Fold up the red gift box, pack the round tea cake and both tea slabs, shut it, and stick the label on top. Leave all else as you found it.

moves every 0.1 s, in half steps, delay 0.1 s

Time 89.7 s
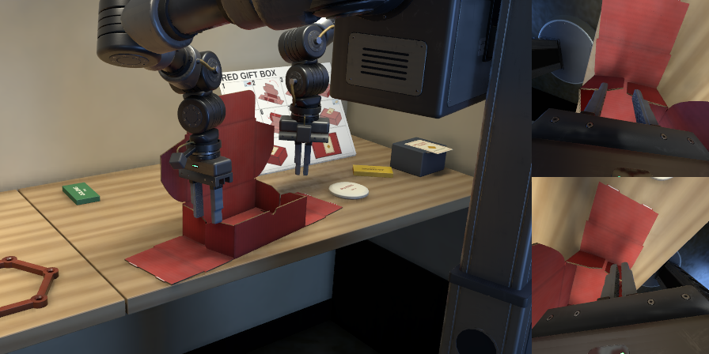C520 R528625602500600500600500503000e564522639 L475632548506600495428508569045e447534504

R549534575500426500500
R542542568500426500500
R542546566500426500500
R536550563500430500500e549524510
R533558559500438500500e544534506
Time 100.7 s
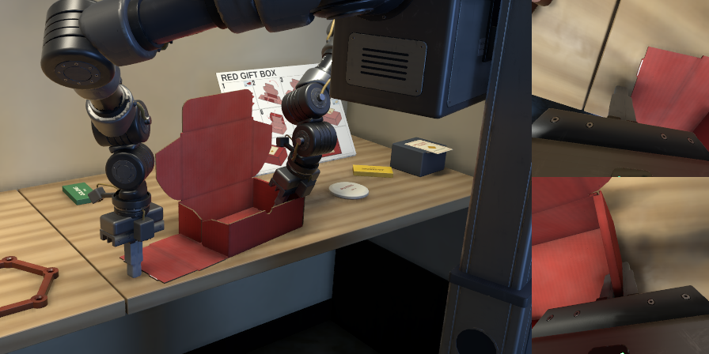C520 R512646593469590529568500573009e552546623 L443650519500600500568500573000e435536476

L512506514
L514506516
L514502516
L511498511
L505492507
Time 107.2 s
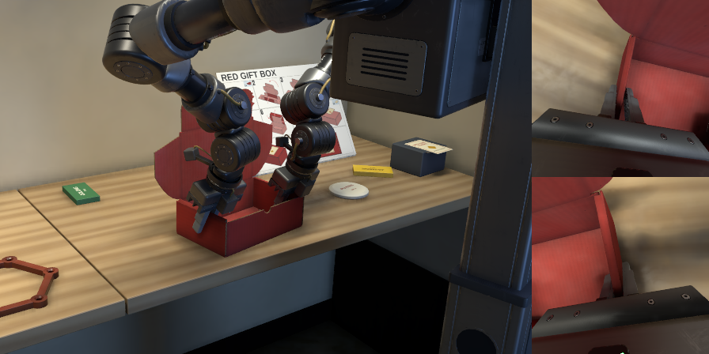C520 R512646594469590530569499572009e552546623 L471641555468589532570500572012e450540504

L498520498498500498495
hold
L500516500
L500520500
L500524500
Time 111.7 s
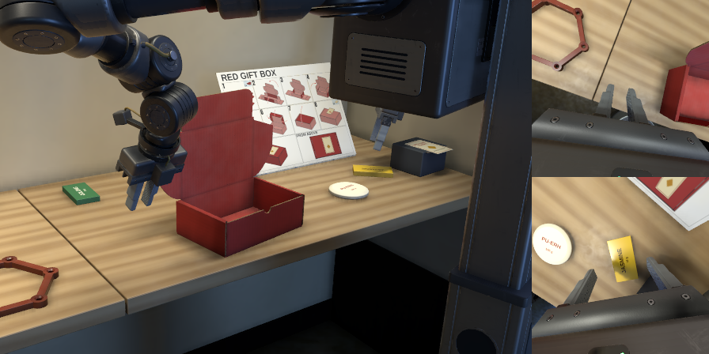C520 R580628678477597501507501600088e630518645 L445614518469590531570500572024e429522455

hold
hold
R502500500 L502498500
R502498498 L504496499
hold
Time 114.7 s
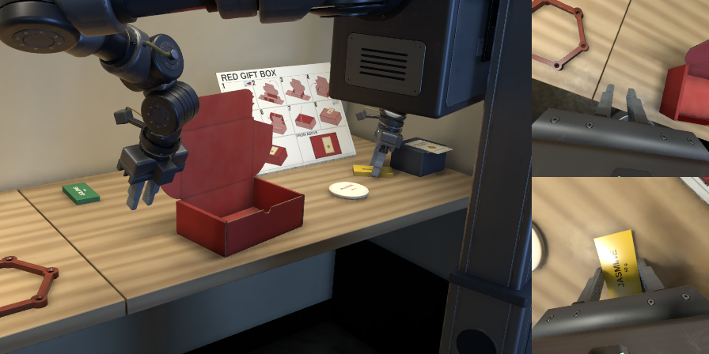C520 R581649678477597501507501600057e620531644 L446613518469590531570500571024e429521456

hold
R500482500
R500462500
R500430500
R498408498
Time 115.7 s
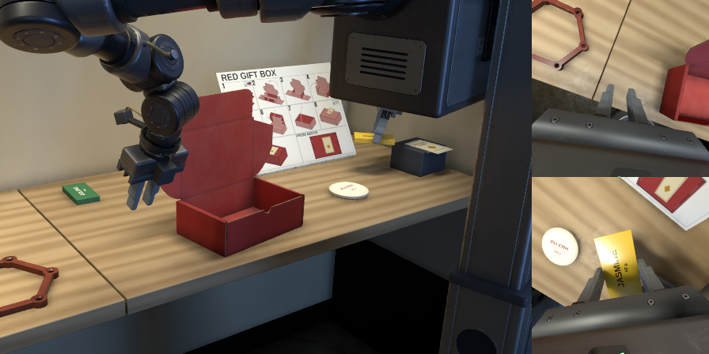C520 R577623672477597503513500599057e633515644 L446613518469590531570500572024e429521456

R413482392500528500500
R415488394500524500500e456500513
R420494403500522500500
R421500405498520500500
R420502403498520500500
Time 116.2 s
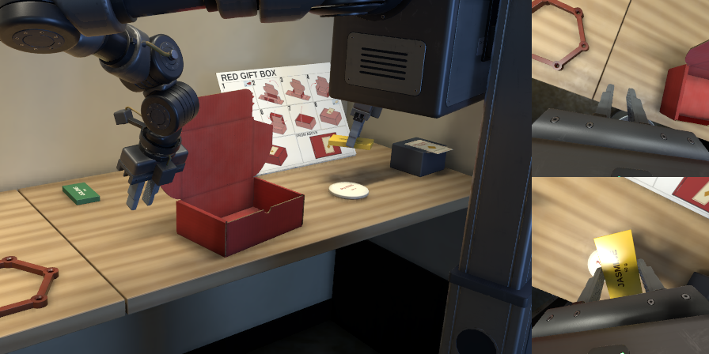C520 R557620648478597508533500594057e622516647 L446613518469590531570500572024e429521456

R416502399498518500500
R416502399500518500500e382518505
R416502399500518500500e369518498
R416502399500518500500e362516491
R416502399500518500500e357520480
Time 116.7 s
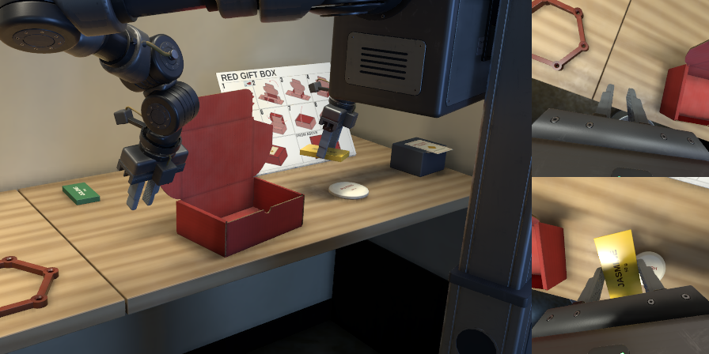C520 R537621624479597511547500588057e595520647 L446613518469590531570500572024e429521456

R416502401500520500500e351518467
R416502401500520500500
R416502401500520500500
R418502399500518498500
R418502399500518498500
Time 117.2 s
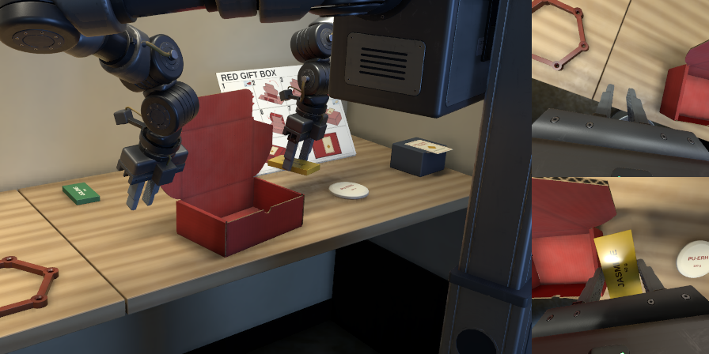C520 R517621600481597514560500580057e560525636 L446613518469590531570500572024e429521456

R416500399500520500500
R421500405500518500500e390508411
R450500437500512500500
R477500473
R498500498
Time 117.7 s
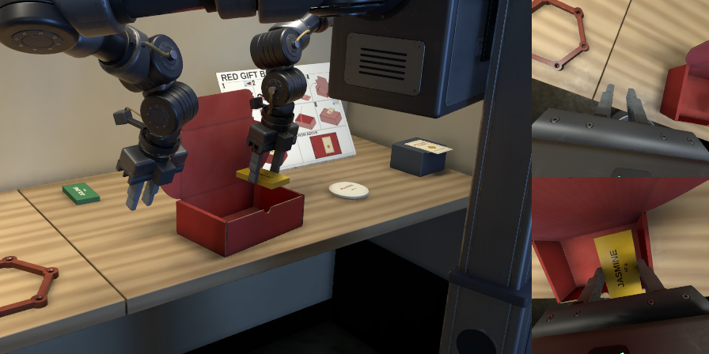C520 R502622582484597516569500572057e539527619 L446614518469590531570500571024e429521456

R504500502500500502500
hold
hold
hold
hold
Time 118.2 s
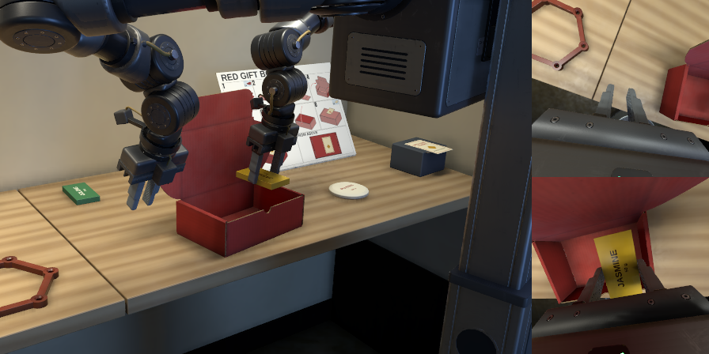C520 R502622582483597516569500572057e539527620 L446613518469590531570500572024e429521456

R500530502
R502562502
R502586500
R500586500
R500582500
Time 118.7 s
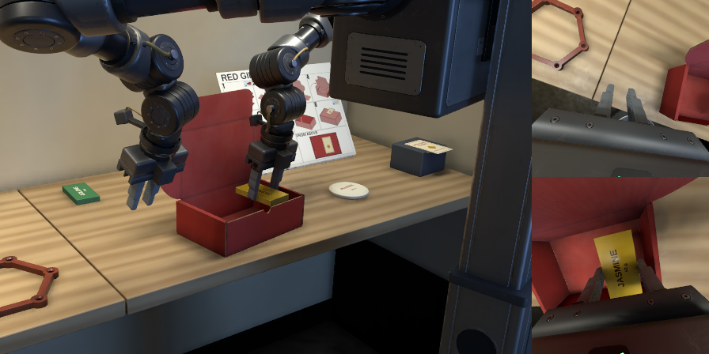C520 R502636582483597516569500572057e541537617 L446613518469590531570500572024e429521456

R500574500
R502556500
R502536500
R500516500
R500506498500500500511
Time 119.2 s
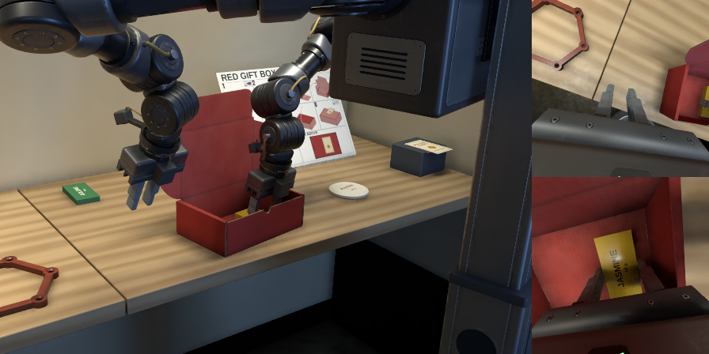C520 R502648582483597516569500572057e543546615 L446613518469590531570500571024e429521456

hold
hold
hold
hold
hold
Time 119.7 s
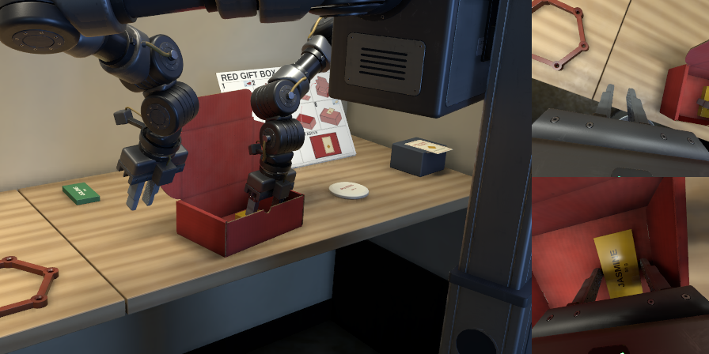C520 R502648582483597516569500572068e542546615 L446613518469590531570500572024e429521456

hold
hold
R500498500
hold
hold
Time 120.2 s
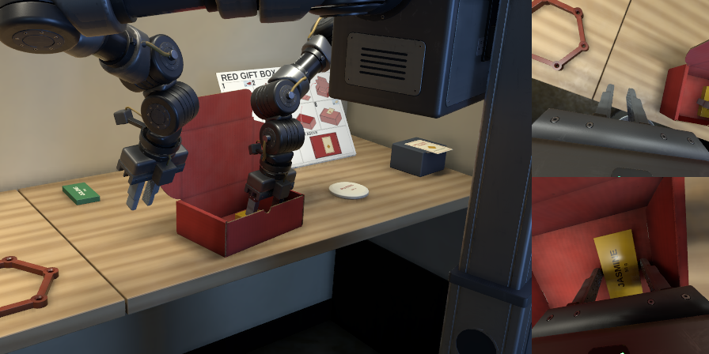C520 R502648582483597516569500572068e542546615 L446613518469590531570500571024e429521456

hold
R502480500e493482505
R502458500
R500428500
R500410500
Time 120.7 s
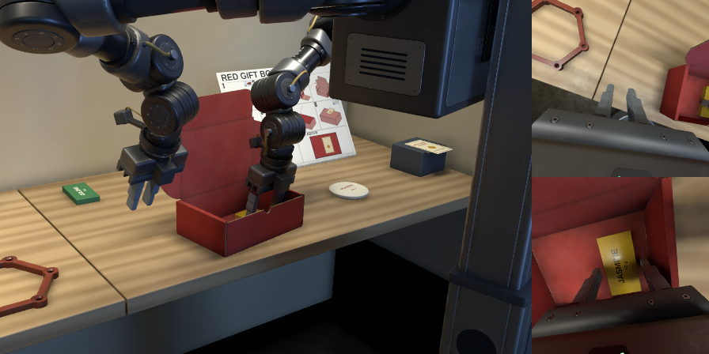C520 R502641582483597516569500572068e541541617 L446613518469590531570500571024e429521456

R500398500
R505402505500500500522
R535434527
R568470553500500498540e555470557
R594496570500502498536e580484569
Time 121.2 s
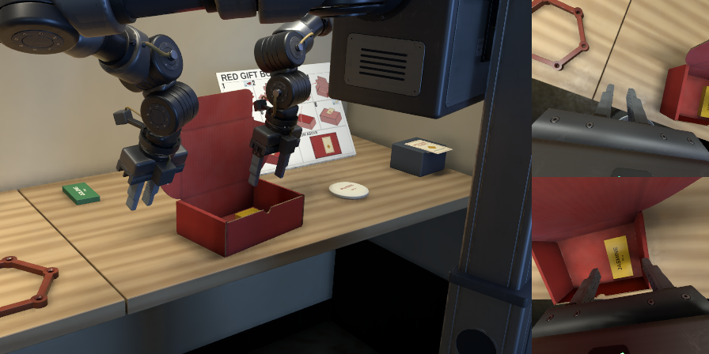C520 R508623587483597516569500572088e545528625 L446614518469590531570500571024e429521456

R597498575
R598500573
R594498572
R591502574
R589504576498502498500
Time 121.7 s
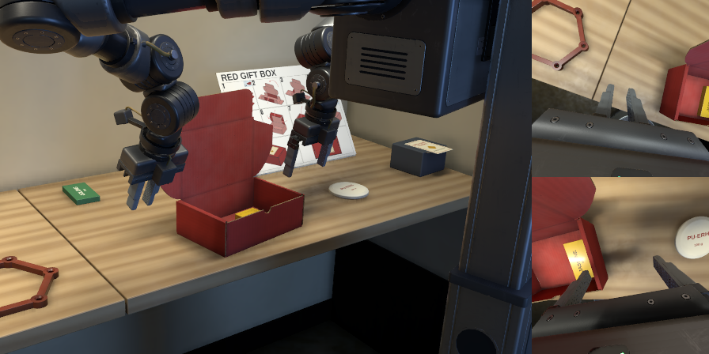C520 R530622604483597516570500572109e570526640 L446613518469590531570500571024e429521456

R584510583496508498500
R579514589494512497500e629486529
R575518592495514495500
R573518592495514495500
R573518592495514495500
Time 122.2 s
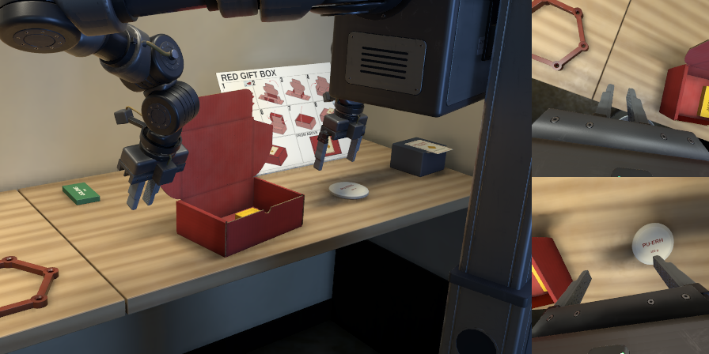C520 R549626625487598514576501565109e600524647 L446613518469590531570500571024e429521456

R570516587497514496500
R547510558
R519504525498504500500
hold
hold
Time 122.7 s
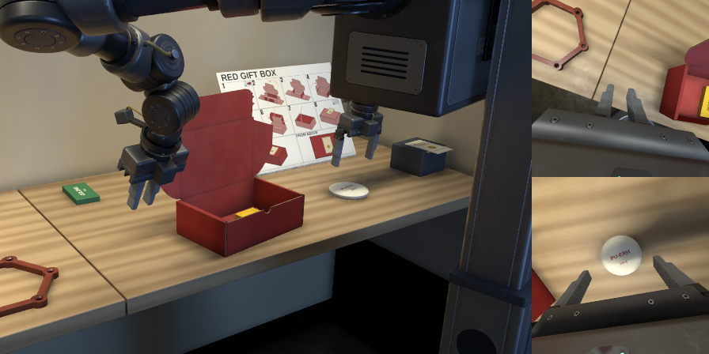C520 R559628637490599512580501561109e613522647 L446613518469590531570500572024e429521456

hold
hold
R502532500
R502562500e480532495
R502580500e477542493
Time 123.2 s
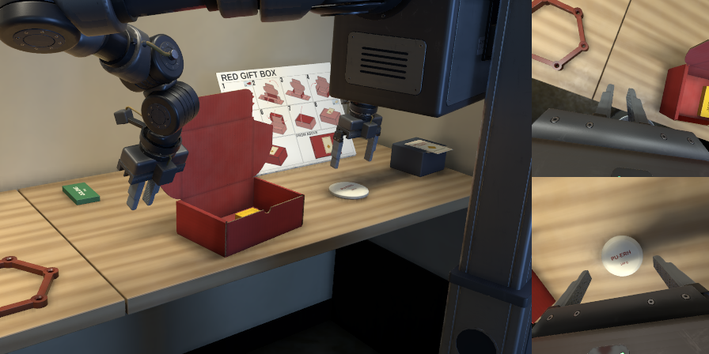C520 R559633637490599512580501560109e611525647 L446613518469590531570500571024e429521456

R500572500502500500500e479538493
R502558498
R502542498
R502530500
R500522500
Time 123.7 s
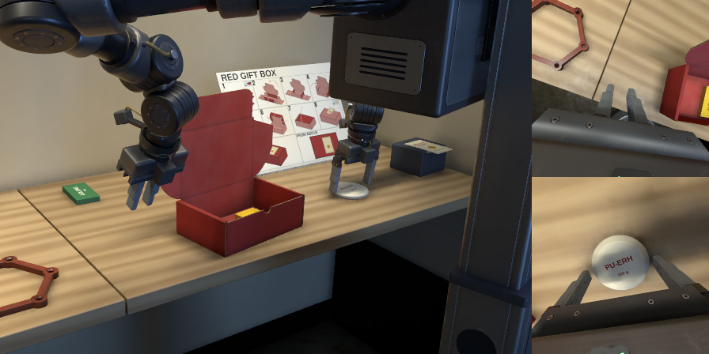C520 R559646637490599513580500560109e607533645 L446613518469590531570500571024e429521456

R500514500
R498506500
hold
hold
R502500498500500500489
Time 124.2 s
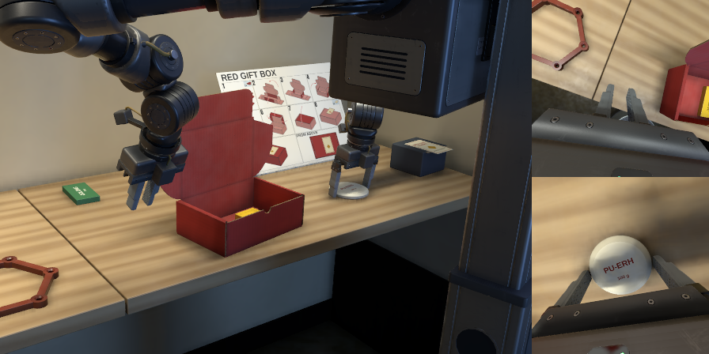C520 R559648637490599513580500560109e607534645 L446613518469590531570500571024e429521456

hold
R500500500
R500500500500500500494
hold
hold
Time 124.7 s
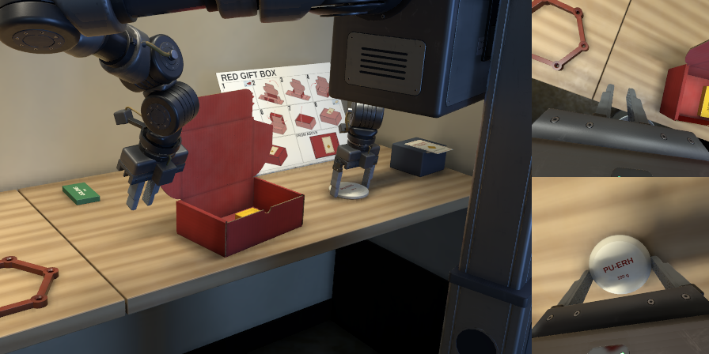C520 R559648637490599513580500560102e607534645 L446613518469590531570500571024e429521456

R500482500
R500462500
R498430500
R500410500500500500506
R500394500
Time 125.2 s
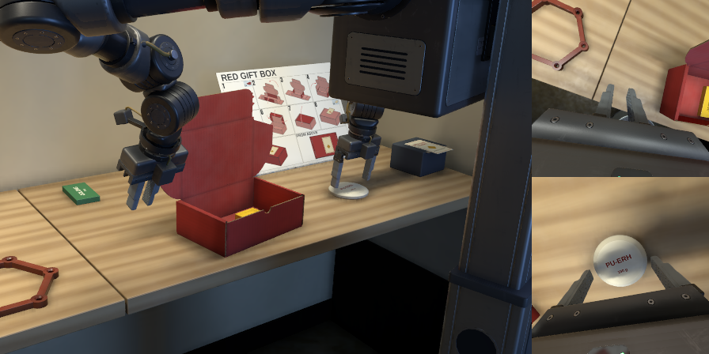C520 R559637637490599513580501561102e611528646 L446613518469590531570500572024e429521456

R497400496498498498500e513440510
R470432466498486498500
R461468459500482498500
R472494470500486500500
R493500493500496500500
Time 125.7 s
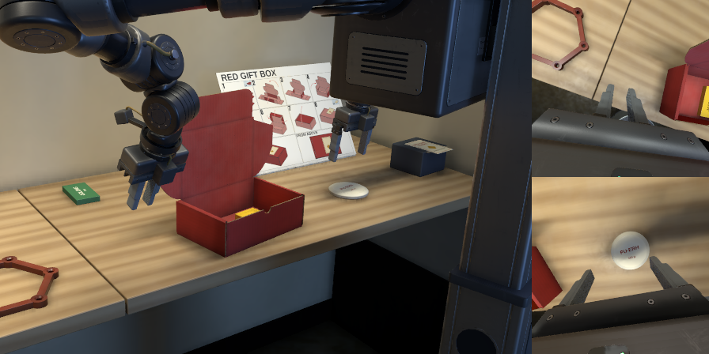C520 R554623632489599512574500567098e608520648 L446614518469590531570500572024e429521456

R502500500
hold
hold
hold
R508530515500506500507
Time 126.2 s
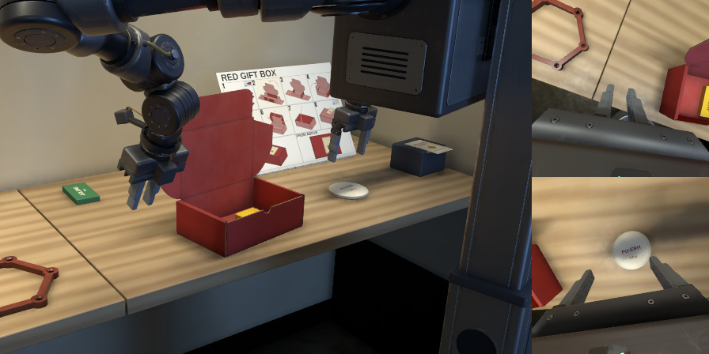C520 R554623632489599512574500567098e608520648 L446613518469590531570500571024e429521456

R521558529500512500512
R526576534500514500500
R521572527502512500500
R512568516
R503560504
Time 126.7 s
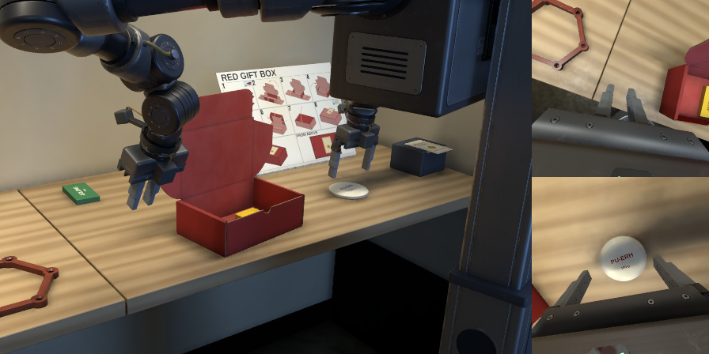C520 R558639638490599513580500560110e609529646 L446613519469590531570500571024e429521456

R500550500
R500540498500500500500
R502530500
R500524500
R500514500
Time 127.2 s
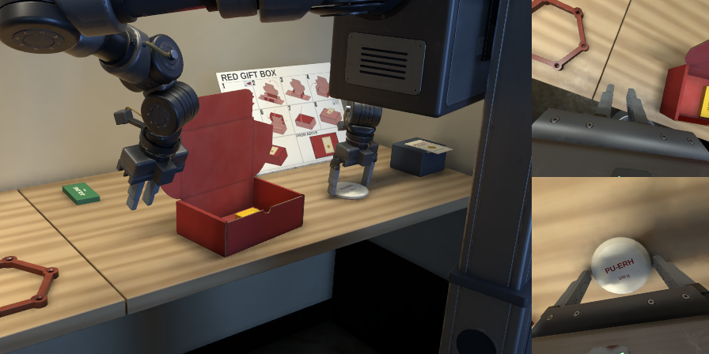C520 R558648638491599513580500560110e607535645 L446613518469590531570500571024e429521456

hold
hold
hold
R500500500500500500486
hold
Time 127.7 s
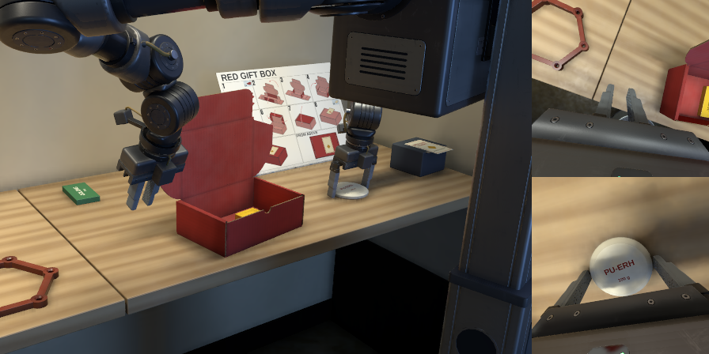C520 R558649638490599513580500560104e607535644 L446613518469590531570500571024e429521456

hold
hold
hold
hold
R500492500500500500490e498490504
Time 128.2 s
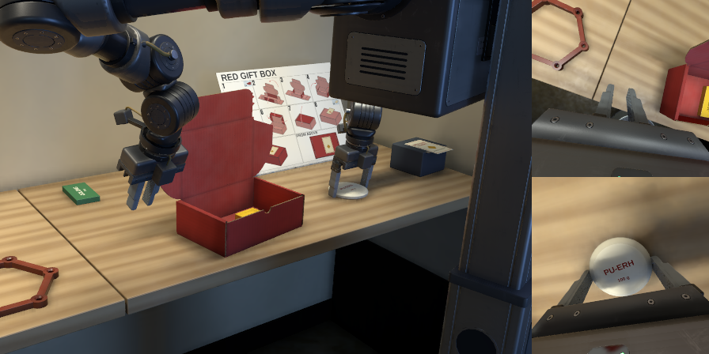C520 R558649638490599513580500560102e607535644 L446613518469590531570500571024e429521456

R500482500
R500456500
R500436498
R498420500
R500418500
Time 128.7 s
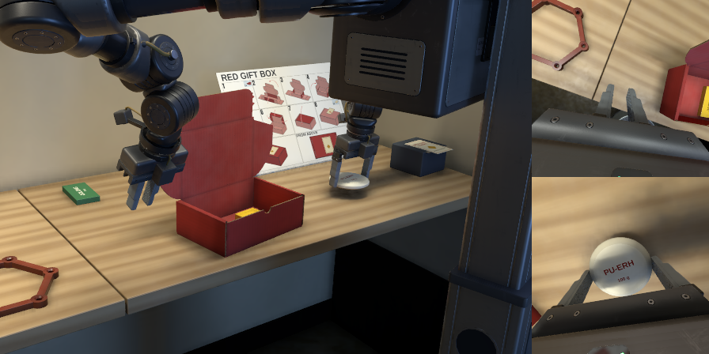C520 R558638638490599513580500560101e609528646 L446613518469590531570500571024e429521456

R500420500
R495424495500498500500
R468448466500486500500e471472506
R440474434500470500500
R419492411500460498500
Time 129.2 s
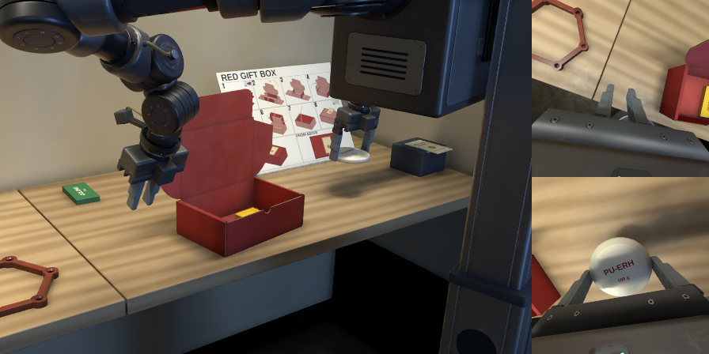C520 R553623632489599512574500567101e607521648 L446613518468590531570500572024e429521456

R415494409500458498500
R417492407500458500500
R421492407498458500500e390508480
R421494407498458500500e384504473
R417494411500460500500
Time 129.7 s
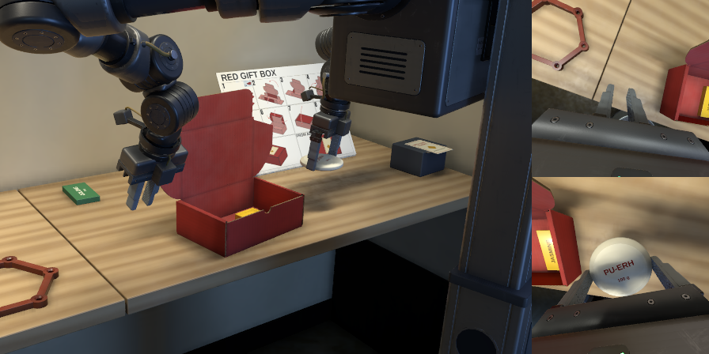C520 R534622610486599508547500588101e580523644 L446613518469590531570500572024e429521456

R415496411500460502500
R412494412500458502500
R412498414500458500500
R410498418500458500500
R410500418500458500500e403500437
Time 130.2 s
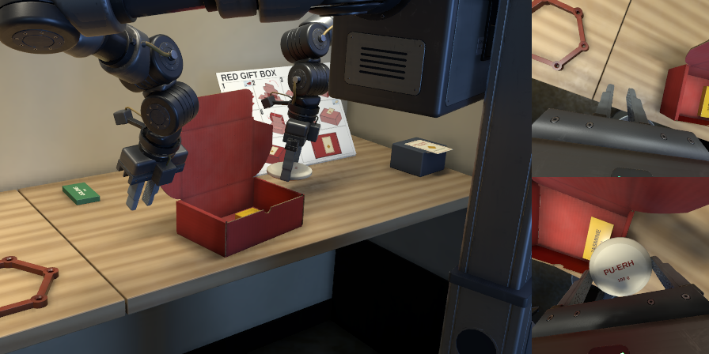C520 R512622589484599503514500599101e555526633 L446613518469590531570500572024e429521456

R409500420500458502500e412500434
R410500418500458502500e416498431
R408500418498458502500
R409498420500458500500
R415498423500460500500
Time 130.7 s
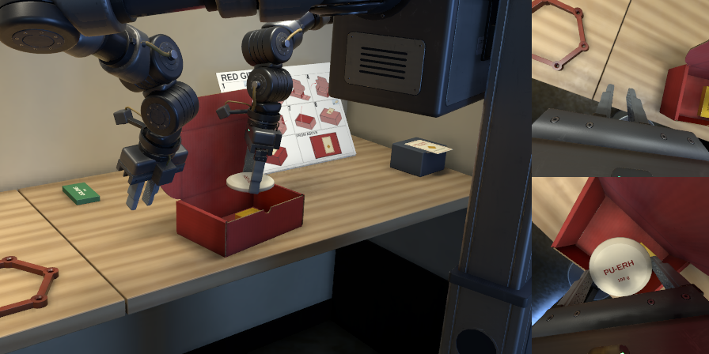C520 R491622570484599496479500598101e535526616 L446613518469590531570500572024e429521456

R442498446500474502500
R475498477500488502500
hold
hold
hold
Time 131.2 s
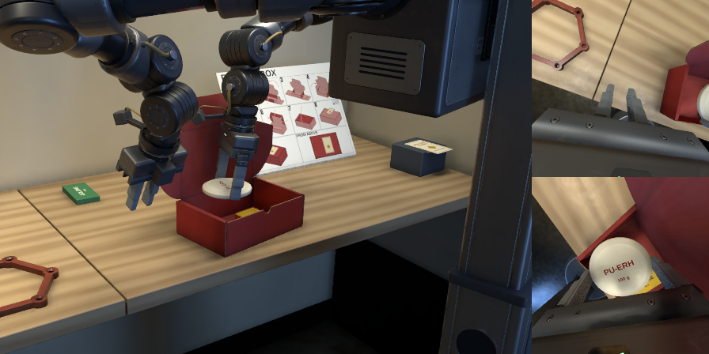C520 R484622563484599495467500594101e529525609 L446613518469590531570500571024e429521456

hold
R493530505
R488562513
R492584513
R495584507
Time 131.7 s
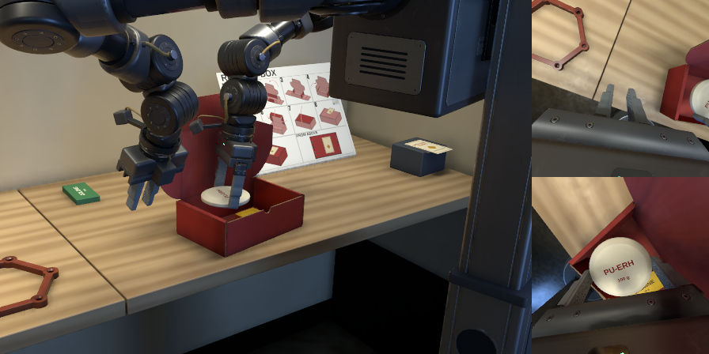C520 R482631565485599495467500594101e529532607 L446613518469590531570500572024e429521456

R500584502
R500578500
R502560500
R502536500
R502516502
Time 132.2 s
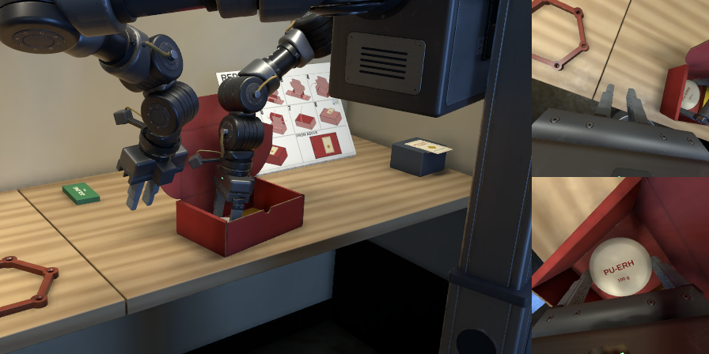C520 R482647565485599495467500594101e531543602 L446613518469590531570500571024e429521456

R500506500500500500510
hold
hold
hold
hold
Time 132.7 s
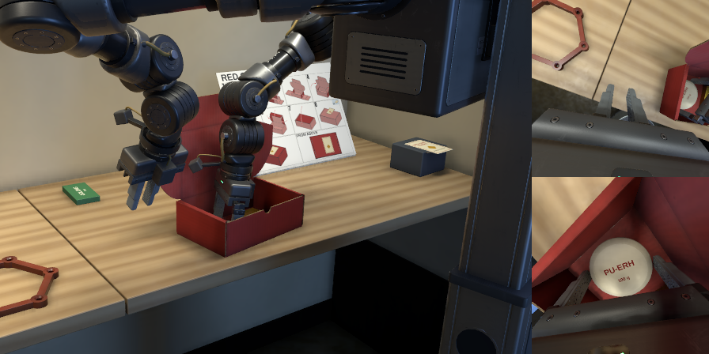C520 R482648565485599495467500594110e531543601 L446613518469590531570500572024e429521456

hold
R500478500 L463510507498498498526
R500456500 L423520516497494496540
R498426500 L395526521495492493540
R502408498 L393526521495492493540
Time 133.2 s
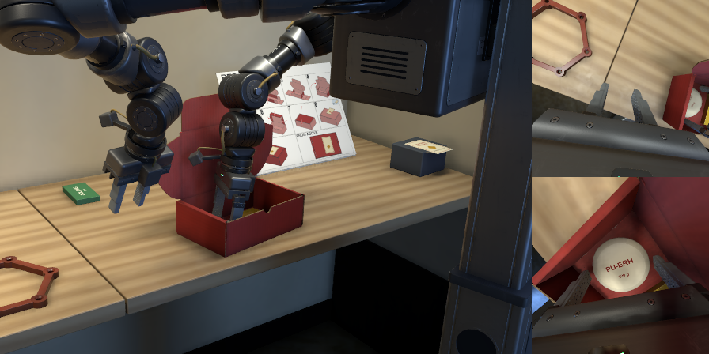C520 R482641565485599495467500594110e530539604 L435617521470591528568500574056e429522453

R507396495e492424529 L393524521495492495532
R521400493 L395524521495492495500e501500526
R549424508 L397524521495492493500
R579450530 L397524521495492493500
R601466547 L397526521495492495500
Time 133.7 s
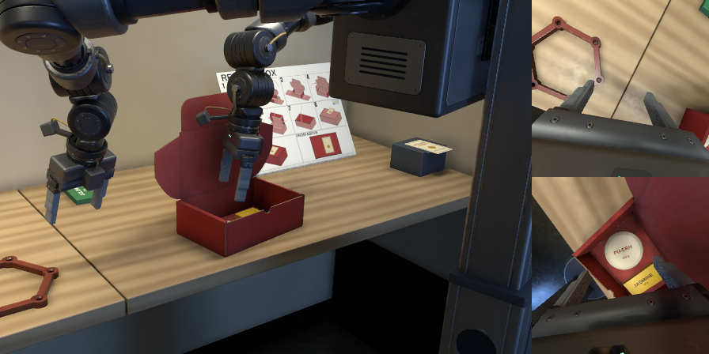C520 R490621566484599495467499594110e533524614 L409623525474594522563499578088e429523459

R606468552 L404522522495492495500
R605470550 L438514514
R605468550 L471506506
R605470548
R599470545
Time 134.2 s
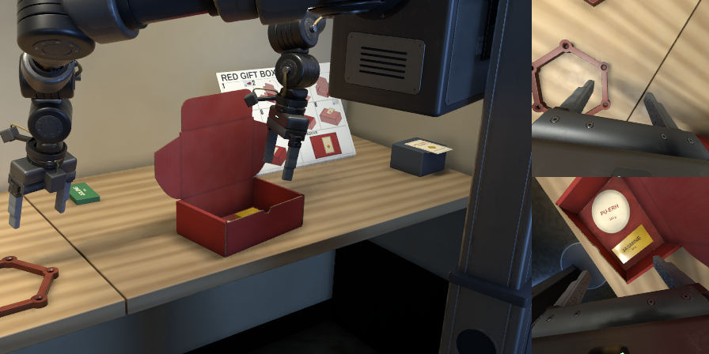C520 R514613578484599495467500594110e551519631 L396626529476595519560500580088e431526467

R567482531
R529492514
R504500502
hold
hold
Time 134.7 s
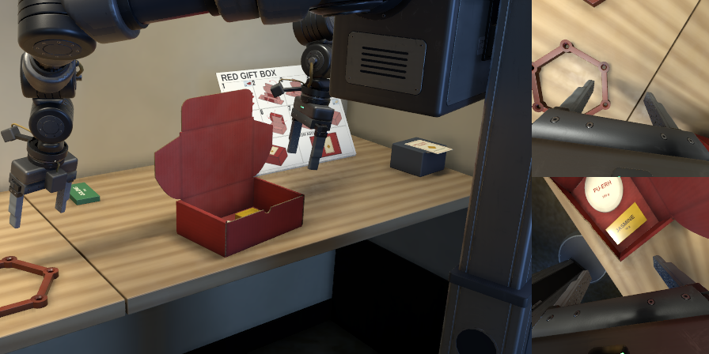C520 R523611582485599495467500594110e558517636 L396626529475595519560500580088e431526467

hold
hold
R502500500 L502498500
R502500500
hold
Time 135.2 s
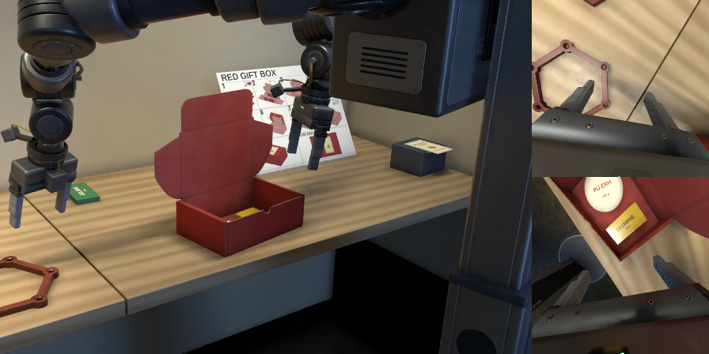C520 R523611582485599495467500594110e558517636 L396626529475595519560500580088e431525467

hold
hold
B501500499
B506500491
B517500475
